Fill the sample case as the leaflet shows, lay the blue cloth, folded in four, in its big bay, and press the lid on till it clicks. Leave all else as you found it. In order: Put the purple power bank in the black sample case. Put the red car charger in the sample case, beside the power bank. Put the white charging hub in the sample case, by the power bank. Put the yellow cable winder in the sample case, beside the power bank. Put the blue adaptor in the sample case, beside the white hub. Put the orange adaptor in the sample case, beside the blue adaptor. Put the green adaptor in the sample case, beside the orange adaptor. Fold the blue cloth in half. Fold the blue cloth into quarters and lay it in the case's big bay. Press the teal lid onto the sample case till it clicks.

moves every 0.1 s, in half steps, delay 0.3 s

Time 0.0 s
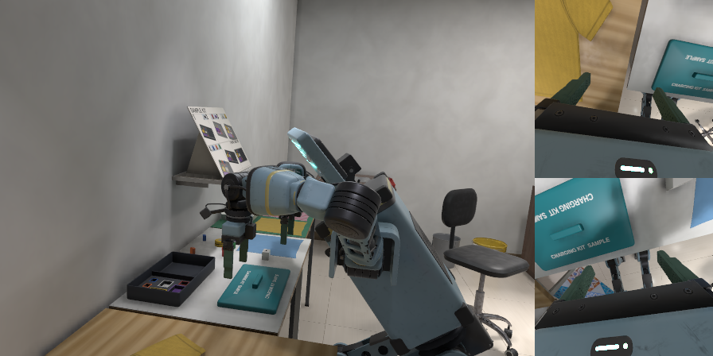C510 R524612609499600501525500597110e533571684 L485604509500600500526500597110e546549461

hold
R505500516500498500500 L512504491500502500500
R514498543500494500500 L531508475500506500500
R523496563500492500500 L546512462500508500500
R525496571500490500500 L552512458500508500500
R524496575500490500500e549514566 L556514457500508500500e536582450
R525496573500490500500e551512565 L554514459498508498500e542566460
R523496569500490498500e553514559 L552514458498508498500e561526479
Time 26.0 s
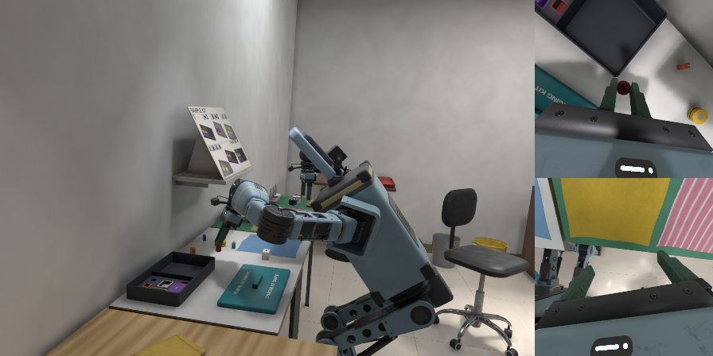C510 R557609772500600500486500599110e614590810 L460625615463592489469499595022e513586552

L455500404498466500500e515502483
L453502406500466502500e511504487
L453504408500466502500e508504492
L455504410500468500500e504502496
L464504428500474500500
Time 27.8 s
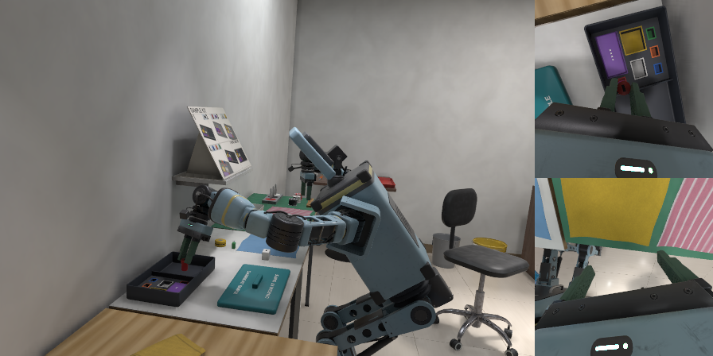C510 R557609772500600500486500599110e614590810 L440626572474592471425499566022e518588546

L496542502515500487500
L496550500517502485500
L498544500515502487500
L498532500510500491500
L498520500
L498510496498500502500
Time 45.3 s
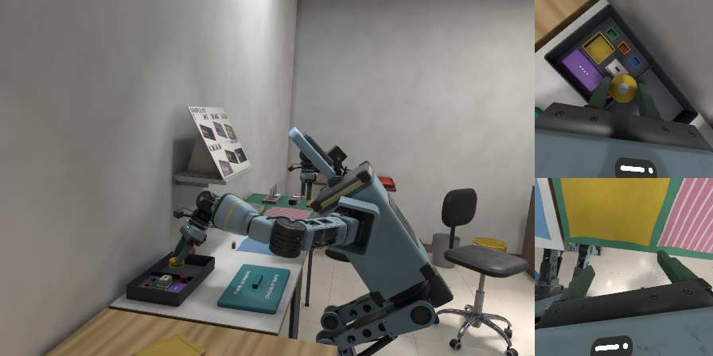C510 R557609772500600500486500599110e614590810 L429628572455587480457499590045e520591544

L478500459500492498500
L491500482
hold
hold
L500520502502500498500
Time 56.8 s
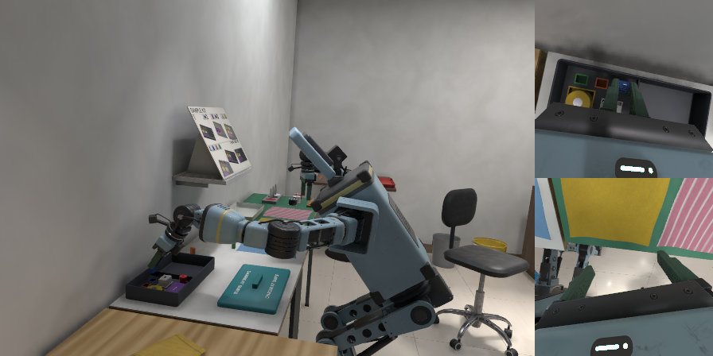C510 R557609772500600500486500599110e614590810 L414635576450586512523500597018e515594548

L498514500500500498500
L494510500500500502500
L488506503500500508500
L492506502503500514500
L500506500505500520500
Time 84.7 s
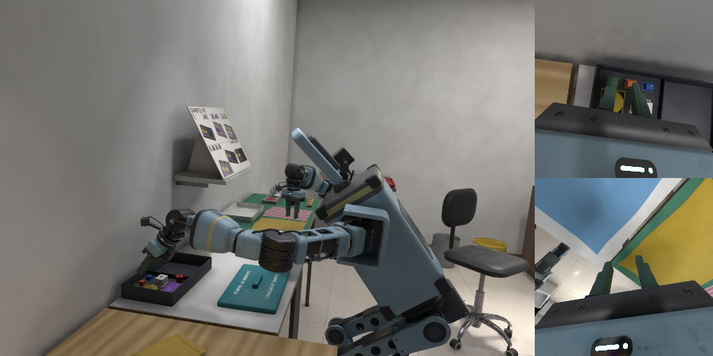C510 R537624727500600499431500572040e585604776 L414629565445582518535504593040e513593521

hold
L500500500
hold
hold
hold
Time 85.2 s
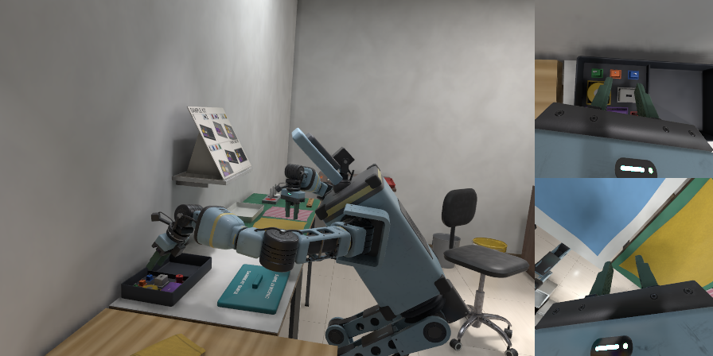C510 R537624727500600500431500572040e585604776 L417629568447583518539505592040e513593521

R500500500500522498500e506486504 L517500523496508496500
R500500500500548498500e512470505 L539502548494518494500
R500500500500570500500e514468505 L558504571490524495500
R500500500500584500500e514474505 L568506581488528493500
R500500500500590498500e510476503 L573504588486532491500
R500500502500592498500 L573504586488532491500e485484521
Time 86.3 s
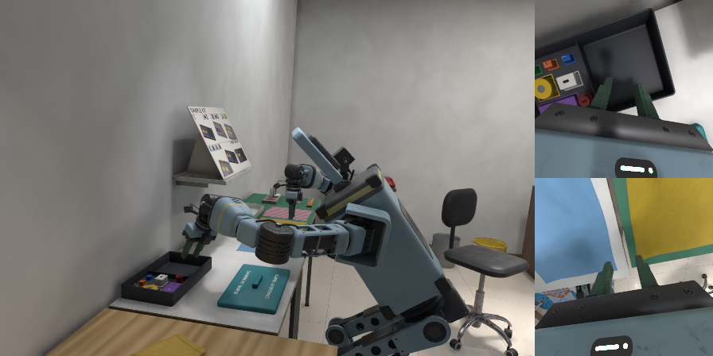C510 R537624727500600499533501594040e589595778 L444631601464591522573513567040e509589527

R485512489500532500500 L576504582488532491500
R483514487500534500500 L576504582488532491500
R481514487500536500500 L576504584488532491500
R481514489500538500500 L576504584486532491500
R483512489500538500500 L576504582486532493500e476486583
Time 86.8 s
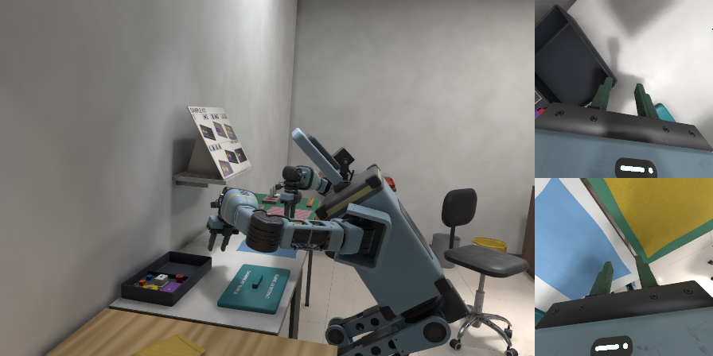C510 R533627724500600500563500578040e585597776 L467632626479596518592513538040e501586541

R483512489500536500500e484498495 L576506582488532493500e482484585
R483514487500536500500 L576508582488530491500e485490593
R481512487500536500500 L574510582488530491500e489496595
R481514489500536500500 L576514582488532491500e495496598
R481514489500536500500 L572518580488532493500
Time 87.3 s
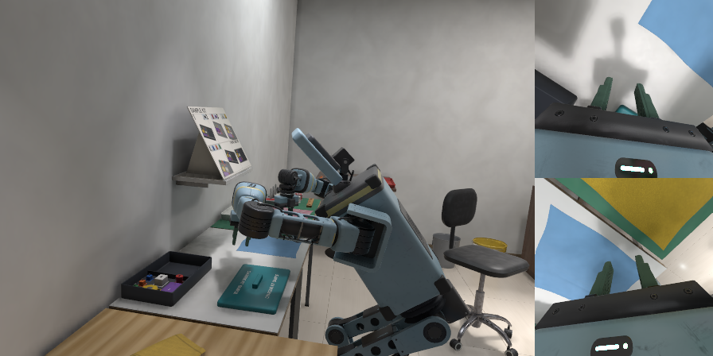C510 R528630722500600500584500554040e580597775 L486633646490599511599509511040e495582564

R483514487500538500500 L570518578488530493500
R483514487500538500500 L557520563490524493500
R481512489500536500500 L542514546492518494500
R483512487500536500500 L523506525496510498500
R483514487500536500500
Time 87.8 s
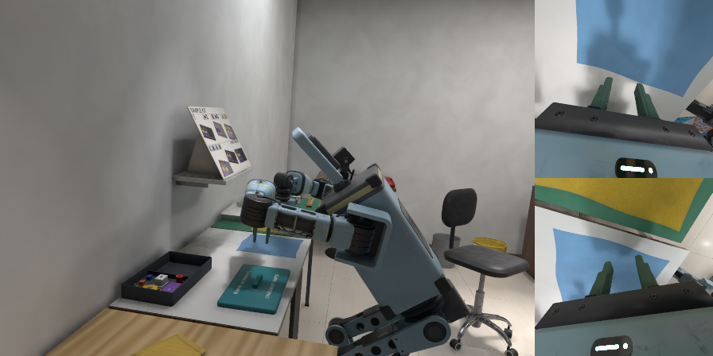C510 R524634718500600500598500522040e574598773 L505637667499600501599501483040e496583590

R481514489500536500500
R483512489500534500500
R488510491500528500500
R490508493500522500500
hold
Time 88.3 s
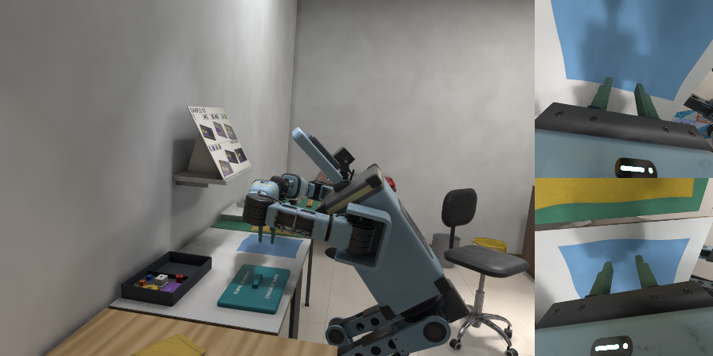C510 R519638715500600500599500488040e570600770 L508638670500600499598500479040e497584594

hold
hold
hold
R506522502 L504522502
R510542503 L508544502e498518504
R508544504 L508546502e498518502
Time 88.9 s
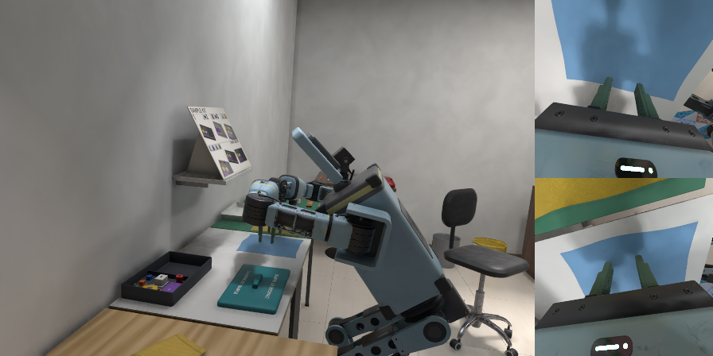C510 R517639714500600500598500479040e568601769 L508638670500600500598500479040e497584594

R506534502 L504534502
R504526500 L502526502
R504530500 L500522502
R502532500 L498514500
L498514500500500500500
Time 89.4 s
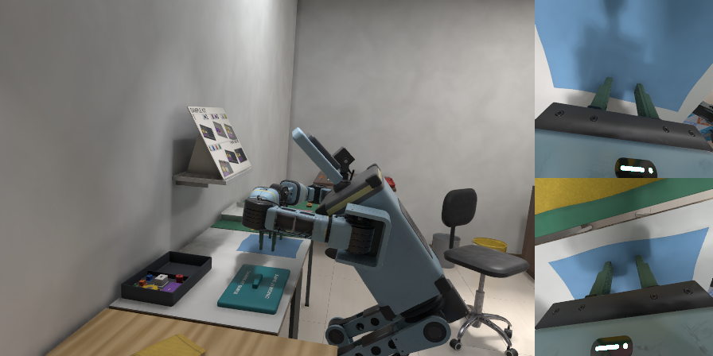C510 R519646715499600500598501479039e571604770 L509648671500600500598500479040e497588595

hold
hold
R502520500 L498512500
R502510500e502496502 L498508500
R502508500
hold
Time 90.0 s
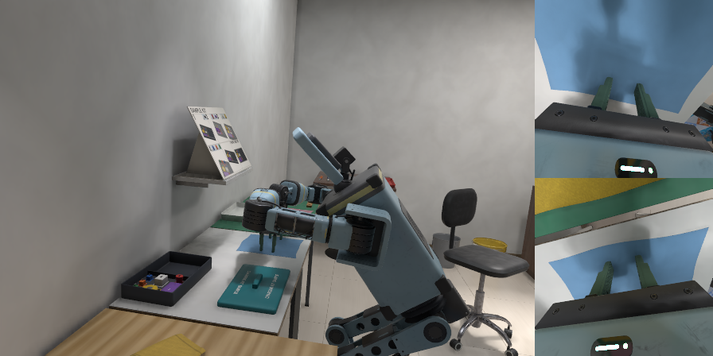C510 R519646715500600500598501479040e570604770 L509648671501600500598499479040e496589595

hold
R502508500500502500490 L498508500500500502490
R502508500500502500490 L498508500500500502490
R500508500500500500493 L498508500500500500490
L496508500498500500496
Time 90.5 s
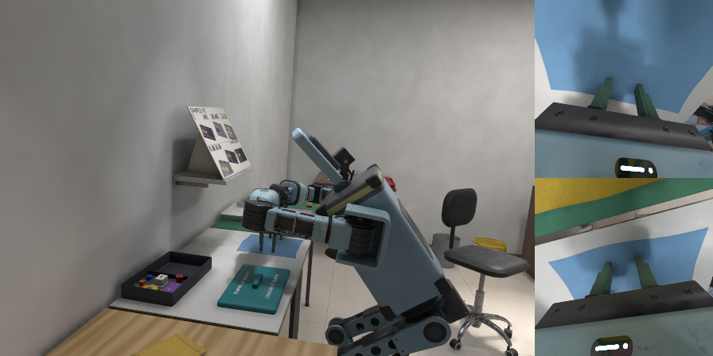C510 R519646715499600500598501479039e571603770 L509648671501600500598499479040e496589595

hold
L498508500
L498508500500500502500
hold
R498508502498500500490 L498508500500500500490
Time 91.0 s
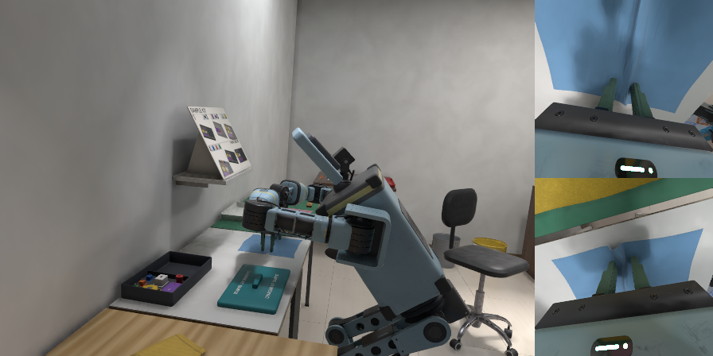C510 R519646715499600500598501478025e571603770 L509648671501600500598499478027e496589595

R498506502498500500490 L498508500500500500490
R498506500500500500490 L498508500498500502492
R500508500500500500492 L498508500498500502492
R500508500500500498494 L498508500500500500492
R500506502 L496508498500500500495
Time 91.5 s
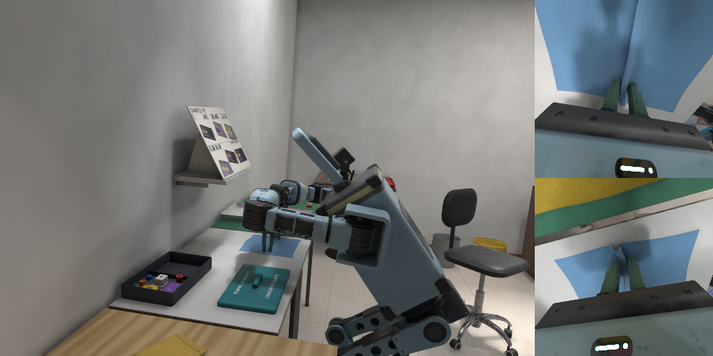C510 R519646715499600500598501478012e571604771 L509648671501600500598499478017e496589595

L496506498
R500504502500500500495 L498504498
R504490500 L502490498
R512466497 L512466495
R522440495 L522440495e504462498
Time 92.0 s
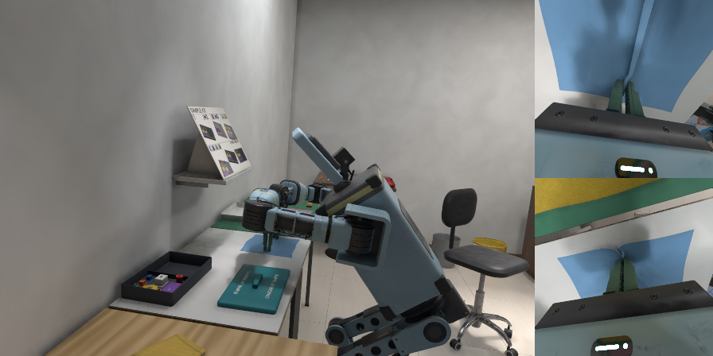C510 R519646715500600500598500478002e571604770 L509648671501600500598499478007e496589595

R530424494 L530426492e508450502
R536420494 L536422492
R540422492e510448503 L542422492
R544426490e514442505 L548428490
R548426490e518442505 L548428490
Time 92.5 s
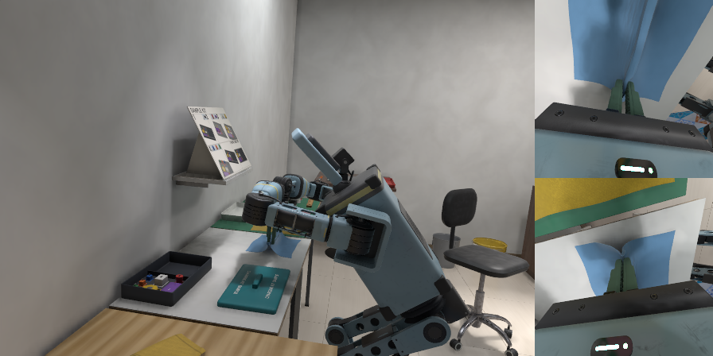C510 R525632714499600500598501478002e572596771 L514634670500600500598500478007e498579594

R546432490e520446501 L546434490e508476504
R538444492e514460499 L540444492e514460503
R524464495e508478500 L526464495e512466503
R510484497 L510484497
hold
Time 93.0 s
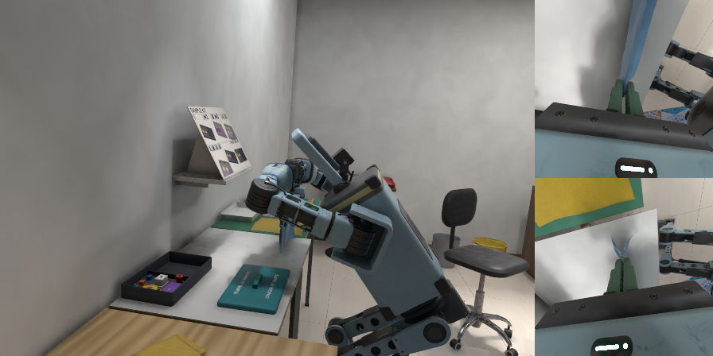C510 R537612711499600500598501478002e576582772 L527614667500600500598500478007e501569595

L498502500
hold
hold
hold
hold
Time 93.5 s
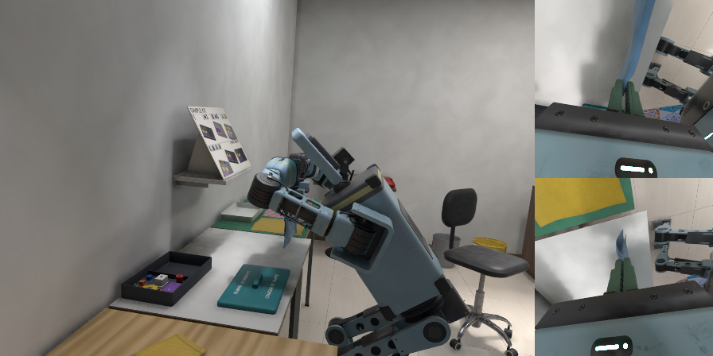C510 R539610710500600500598500478002e576581772 L529612666501600500598499478007e502568595

hold
hold
hold
hold
hold
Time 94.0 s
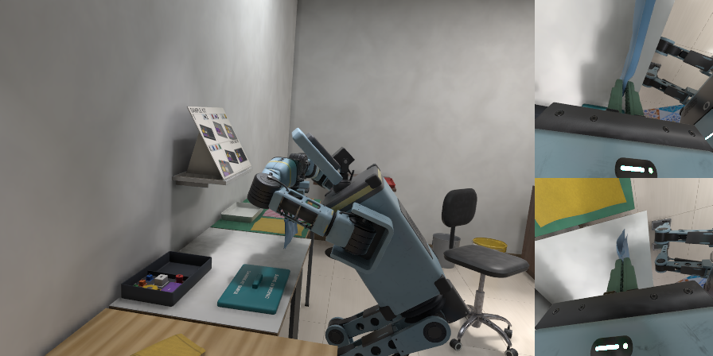C510 R539610710500600500598500478002e576581772 L529612666501600500598499478007e502568595

hold
hold
hold
hold
hold
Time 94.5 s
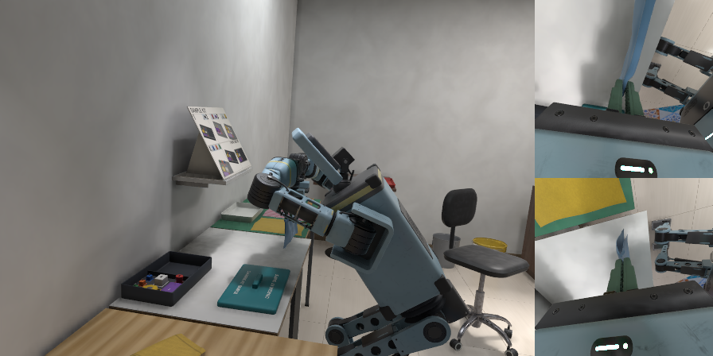C510 R539610710500600500598500478002e576581772 L529612666501600500598499478007e502568595

hold
hold
hold
hold
hold
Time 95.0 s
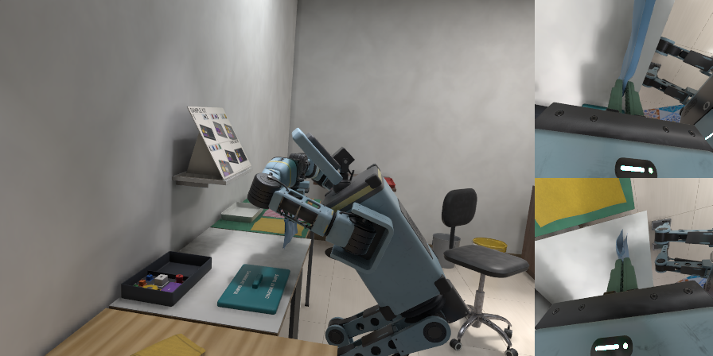C510 R539610710500600500598500478002e576581772 L529612666501600500598499478007e502568595

R486522503 L486520503
R470542508 L470542506
R460554510 L458552510
R456554510 L454552510
R454550510 L452548510
R452546510 L452546510
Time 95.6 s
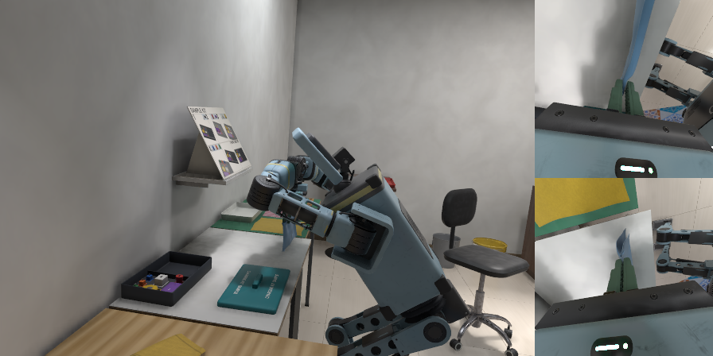C510 R533617712500600500598500478002e575585772 L523619668501600500598499478007e500573595

R450546511e488514497 L450544511e494522498
R450548511e484516493 L450546511e496518502
R452546510 L452544510e496522502
R452546510 L452546510
R452544510 L452544510
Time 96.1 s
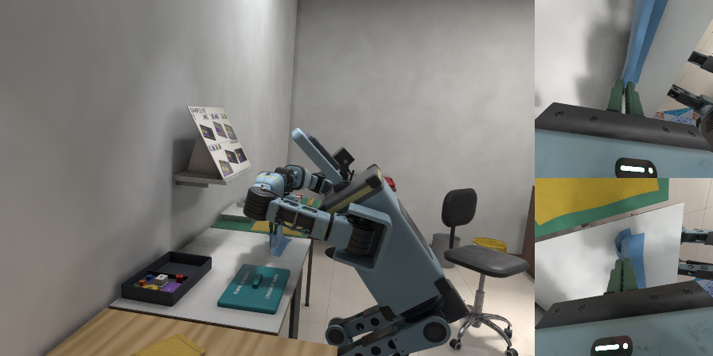C510 R522629714500600500598500478002e570591770 L512631670501600500598499478007e498580595

R454542510 L454542510
R460532510 L460530508
R466520508 L466520508
R470512506 L470512508
R472512505 L472510505
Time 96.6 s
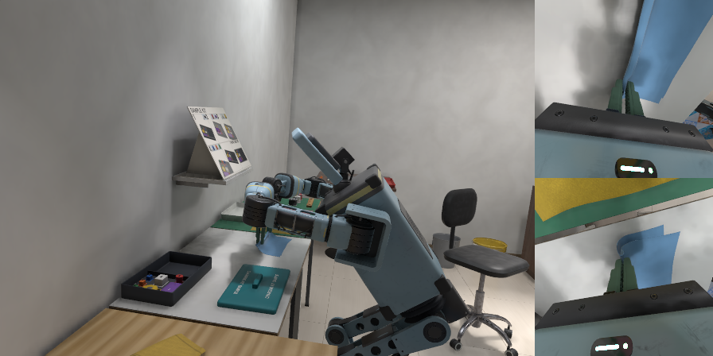C510 R509641717500600499598499478002e565597768 L499643673501600500598499478007e497587596

R472512507 L472510505
R474510507500500500522 L474510505500500500517
R484506503 L484506505
hold
R500498500
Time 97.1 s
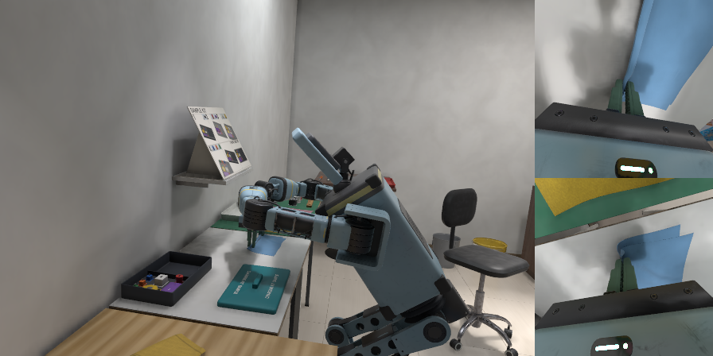C510 R501644719500600499598500478003e561598765 L491646675500600500598500478007e497590598

hold
hold
R500496500 L500496498
R504476500 L504474498
R514456501 L510452497500496500500e502470498
